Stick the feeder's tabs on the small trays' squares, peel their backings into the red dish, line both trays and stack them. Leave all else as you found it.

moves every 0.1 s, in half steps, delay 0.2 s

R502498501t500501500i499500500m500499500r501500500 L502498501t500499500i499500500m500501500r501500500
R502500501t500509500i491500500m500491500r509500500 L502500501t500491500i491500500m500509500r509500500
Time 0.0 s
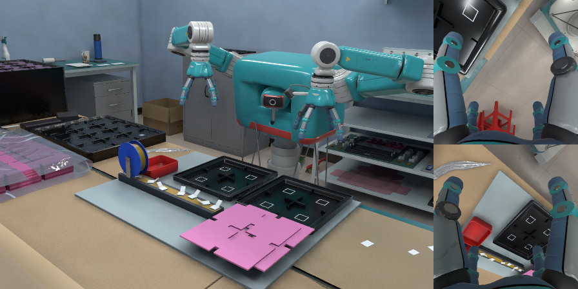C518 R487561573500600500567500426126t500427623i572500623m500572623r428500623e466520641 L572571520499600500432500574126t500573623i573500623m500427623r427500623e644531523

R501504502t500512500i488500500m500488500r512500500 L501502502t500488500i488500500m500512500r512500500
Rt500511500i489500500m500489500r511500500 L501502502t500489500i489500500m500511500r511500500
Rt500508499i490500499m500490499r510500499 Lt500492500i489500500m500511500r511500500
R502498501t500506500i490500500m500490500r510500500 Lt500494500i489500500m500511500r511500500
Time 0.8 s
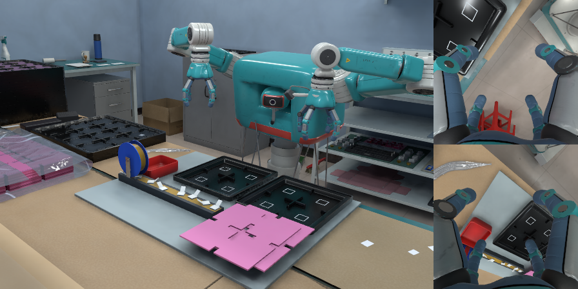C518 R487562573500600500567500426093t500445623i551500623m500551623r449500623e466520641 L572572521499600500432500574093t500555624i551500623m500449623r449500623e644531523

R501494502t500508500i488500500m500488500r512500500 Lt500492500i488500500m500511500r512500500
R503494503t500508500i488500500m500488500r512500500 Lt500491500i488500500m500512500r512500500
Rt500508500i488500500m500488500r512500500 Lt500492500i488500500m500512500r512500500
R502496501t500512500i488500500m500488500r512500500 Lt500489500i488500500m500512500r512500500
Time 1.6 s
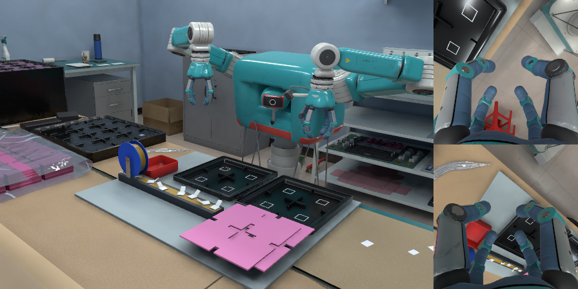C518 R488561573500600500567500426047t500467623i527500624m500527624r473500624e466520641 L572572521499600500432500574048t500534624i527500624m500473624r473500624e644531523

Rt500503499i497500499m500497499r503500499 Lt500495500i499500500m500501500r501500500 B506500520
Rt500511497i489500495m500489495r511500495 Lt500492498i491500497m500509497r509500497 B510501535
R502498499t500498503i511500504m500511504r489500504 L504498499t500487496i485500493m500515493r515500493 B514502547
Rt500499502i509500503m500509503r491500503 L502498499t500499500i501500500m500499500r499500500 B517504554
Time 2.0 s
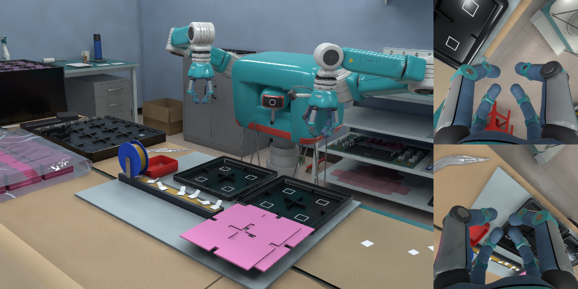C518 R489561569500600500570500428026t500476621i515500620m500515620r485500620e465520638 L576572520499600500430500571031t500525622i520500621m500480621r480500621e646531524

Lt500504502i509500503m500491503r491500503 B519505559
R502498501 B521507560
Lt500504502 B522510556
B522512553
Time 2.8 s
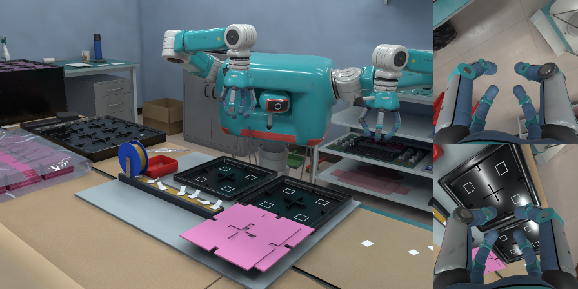C518 R518561528500600500593500464036t500475623i525500623m500525623r475500623e468520583 L618572520499600500407500535035t500525623i524500623m500476623r476500623e679531552

B514523516
B511524505
R499496502 L499496502 B508525492
B510526482
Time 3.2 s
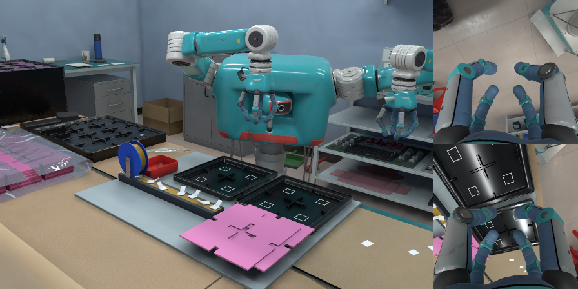C518 R530561518500600500597500476036t500475623i525500623m500525623r475500623e474520564 L630572523499600500403500523035t500525623i524500623m500476623r476500623e687531565

R499496504 B521525471
L501500498 B536524449
R493502494 L494502492 B548522428
B554520416
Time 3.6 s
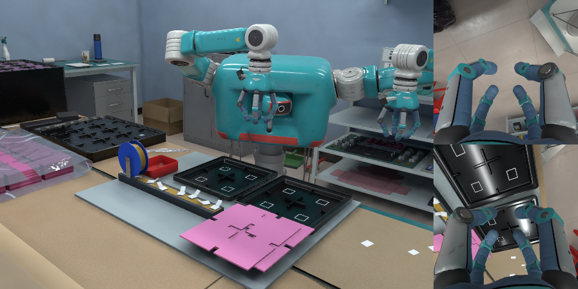C518 R528560514500600499597500475036t500475623i525500623m500525623r475500623e473520559 L627571517499600499403499524035t500525623i524500623m500476623r476500623e686531561

L498496499 B555517413
B552514420
B545512429
B532511444
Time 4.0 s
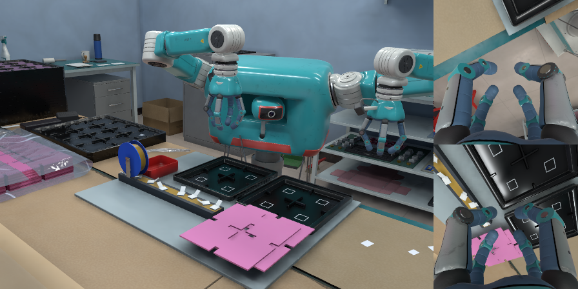C518 R503561498500600500592500460036t500475623i525500623m500525623r475500623e457520552 L602572485499600500408499539035t500525623i524500623m500476623r476500623e669531522

L506496508 B517509461
hold
hold
R504498499 L504498501
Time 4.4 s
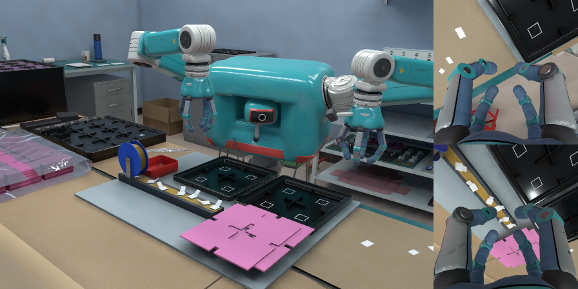C518 R488561495500600500586500450036t500475623i525500623m500525623r475500623e447520553 L585572471500600500413500549035t500525623i524500623m500476623r476500623e653531496

hold
hold
hold
hold
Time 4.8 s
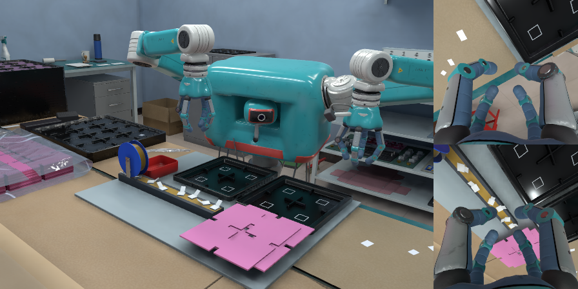C518 R488561495500600500586500449036t500475623i525500623m500525623r475500623e447520553 L584572470499600500413500550035t500525623i524500623m500476623r476500623e652531494

hold
R501508496499482502500 B500500500
R501518490498460501500
R500530484497436503500
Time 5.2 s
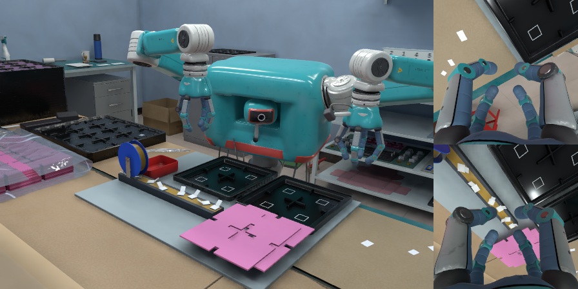C518 R488561495500600500587500451036t500475623i525500623m500525623r475500623e447520553 L584572470499600500413500550035t500525623i524500623m500476623r476500623e652531494

R498542479498418506500
R500548477498410506500e508528488
R500546477498408508500
R500544477498406508500
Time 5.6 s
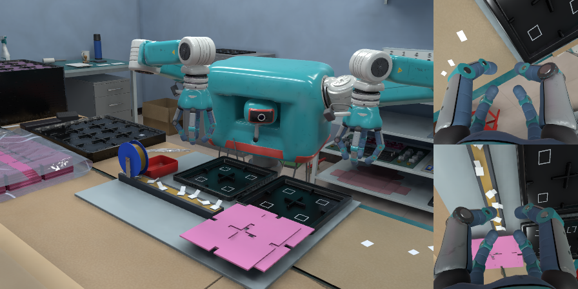C518 R487570490498600498600502500036t500475623i525500623m500525623r475500623e448525551 L584572470499600500413500550035t500525623i524500623m500476623r476500623e652531494

R501548475500406508500
R501546475501406511500
R501546475501406511500e515524490
R500546477501408511500e516522488
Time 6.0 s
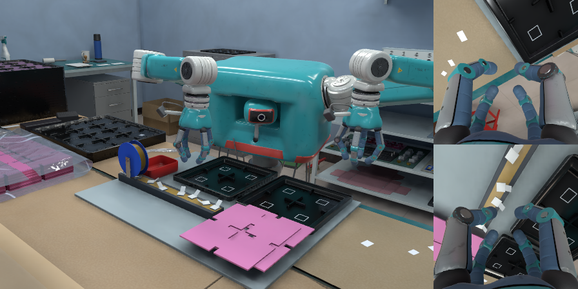C518 R487581484494600494576508565036t500475623i525500623m500525623r475500623e450532548 L584572470499600500413500550035t500525623i524500623m500476623r476500623e652531494

R498544479503412511500e515524490 L501498502
R501536482504428509500
R501522488502450507500
R501510496501474504500
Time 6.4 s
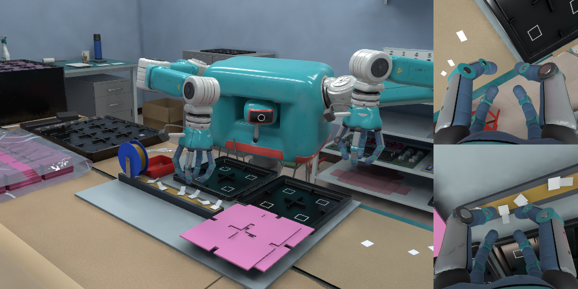C518 R487591479491599492519510598036t500475623i525500623m500525623r475500623e454538546 L584572470499600500413500550035t500525623i524500623m500476623r476500623e652531494

R500500500499492502500
hold
hold
R496508499 L489500501500518500500t500497500i497500500m500503500r503500500
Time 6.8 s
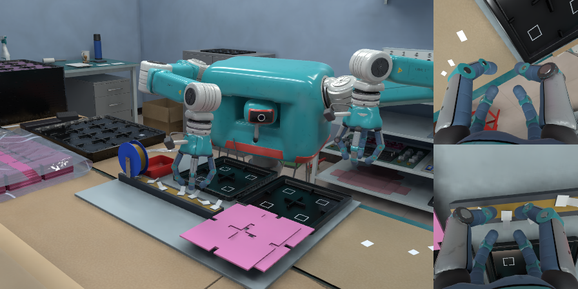C518 R487593478490599491501510600036t500475623i525500623m500525623r475500623e455540545 L584572470499600500413500550035t500525623i524500623m500476623r476500623e652531494

R493522496 L473504501498538501500t500496499i495500499m500505499r505500499
R493532496499502498500 L455508498498560501500t500498500i498500500m500502500r502500500
R495530496t500504500i496500500m500497500r504500500 L444512499498580501500t500497499i496500499m500504499r504500499
R496522499t500505500m500496500 L438514499498588501500t500500501i501500501m500499501r499500501
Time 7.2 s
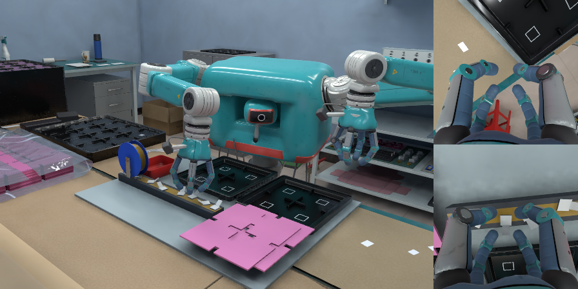C518 R486597477490599491502510600036t500475623i525500623m500525623r475500623e455541545 L580573470499600499425500566030t500522623i522500623m500478623r478500623e650532492

R500510500t500505500i496500500m500496500r504500500 L436514499496590501500
Rt500505500i495500500m500496500r505500500 L436514499496590501500
Rt500505500m500496500 L435514496496590499500
Rt500505500i495500500m500495500r505500500 L435514496494590498500
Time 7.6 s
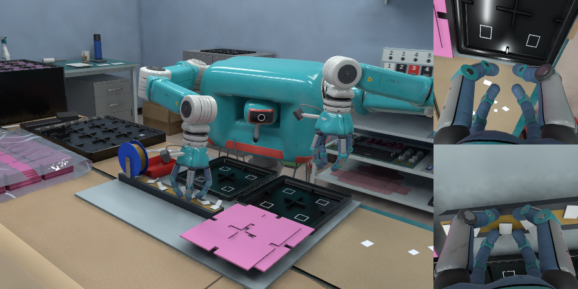C518 R485601477491599490502510599029t500480623i521500623m500523623r479500623e454544545 L566576470497600497482502598029t500521624i521500623m500479623r479500623e639539482

Rt500505500i495500500r505500500 L436514499494590498500e442518476
R501496498t500505500i495500500m500495500r505500500 L438514499496590499500
R500488500t500505500i495500500m500494500r505500500 L435514496494592498500
R499472502t500505500i495500500m500494500r503500500 L434514498494592498500
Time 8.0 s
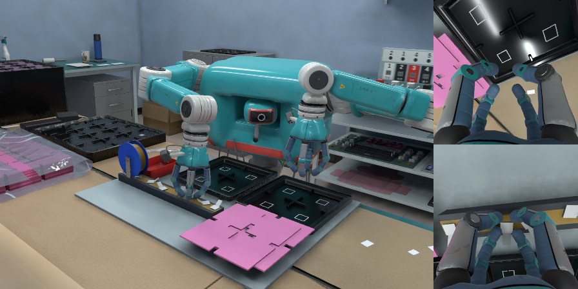C518 R485601477491599490502510599021t500486623i516500623m500521623r484500623e454544545 L552580469497600496548505587030t500522624i522500623m500478623r478500623e625545475

R505460505t500505500i495500500m500499499r500500499 L435512501494590498500
R524462525500498500500t500505500i495500500r500500499 L438514499492590498500
R547472548500494500500t500505500i495500500e486478506 L437514497492590498500
R562482567500492500500t500504500i494500500e486480506 L436514499493590496500
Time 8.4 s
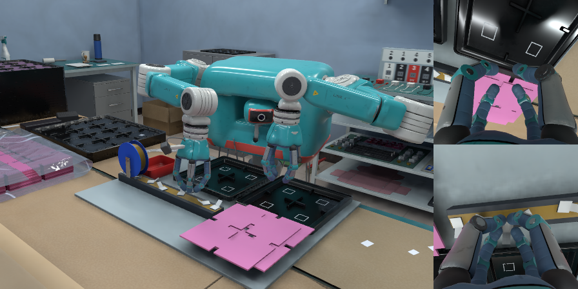C518 R486595477491599490502510599014t500492623i511500623m500519624r484500624e454542545 L537584468495600494593507537030t500522624i522500623m500478623r478500623e612549472

R572490576500490500500i494500500e490486506 L438514499493590496500
R574506577500490500500t500503498i494500497m500495498r505500498e500496500 L438514499493592496500
R570518571500492500500t500504497i493500495m500494498r506500497e507506496 L436512499491592495500
R553524554500494500500i494500495e507512496 L436512499491590495500
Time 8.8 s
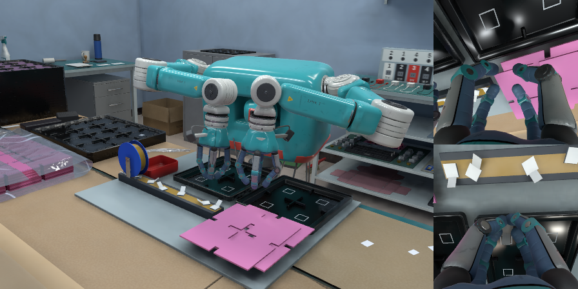C518 R500593492491599489495511599012t500495624i508500625m500520623r484500623e451538547 L523587467494600493595504469030t500522624i522500623m500478623r478500623e599551471

R534520536501494498500e507508496 L436514499491590495500
R517512519i495500497r505500498 L436514499491590495500
L440514500491586495500
L452508499491570495500
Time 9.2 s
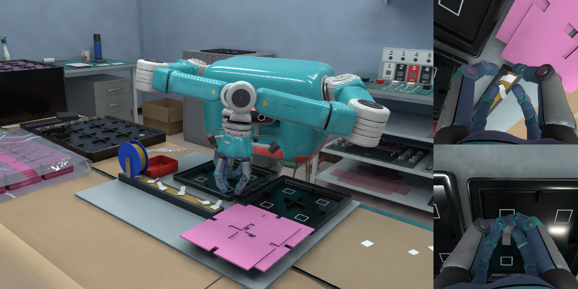C518 R510598502492599489491511599011t500496623i508500623m500520624r486500622e452539546 L509591466492599491554496416030t500522624i522500623m500478623r478500623e586551472

Rt500502498 L469504500493548496500
Ri495500497 L484500500496526499500
hold
L501498502500500500500
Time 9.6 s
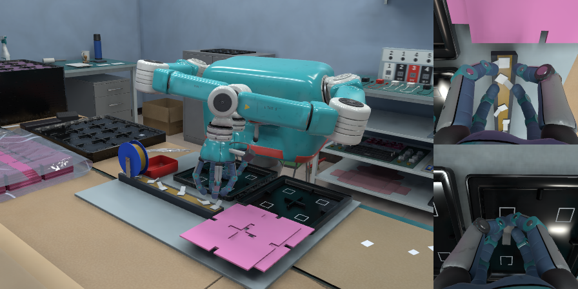C518 R510598503492599489491510599012t500495623i508500623m500520624r486500622e452539546 L499593466491599489511490401030t500522624i522500623m500478623r478500623e576551474

hold
hold
Ri496500497
L502496501
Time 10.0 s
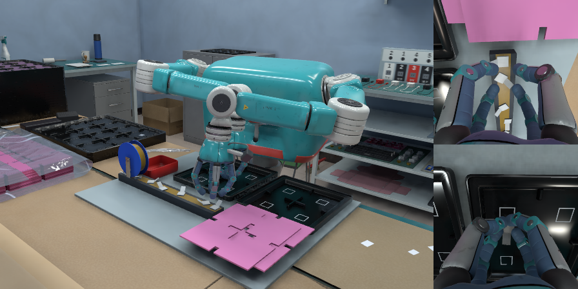C518 R510598503492599489491510599012t500495622i508500623m500521624r486500622e452539546 L499593466491599489510490401030t500522624i522500623m500478623r478500623e575551475

Ri496500498 L501494502
L501494502
Ri496500498
hold
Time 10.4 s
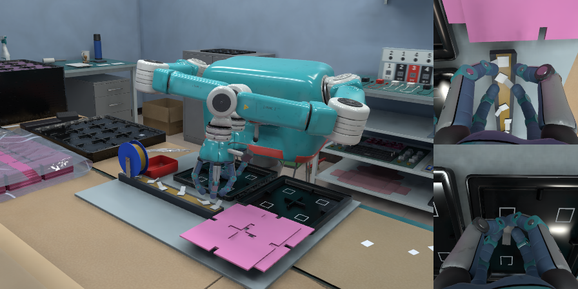C518 R510598503492599489491510599012t500495622i509500623m500521624r486500622e452539546 L499593466491599489510490401030t500522624i522500623m500478623r478500623e576551475

hold
Rt500502498
hold
Ri497500498
hold
Rt500501499
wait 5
